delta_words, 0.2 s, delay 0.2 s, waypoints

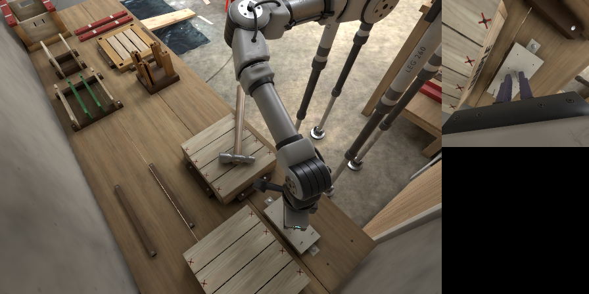R 131 643 195, 1 100 0, 13 0 99, 15. Base. Camera 686, -6 84 54, 100 7 0

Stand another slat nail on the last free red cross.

R right 55 up 20 near 35 tipnear 1 ccw 2 tipright 6 B500500500
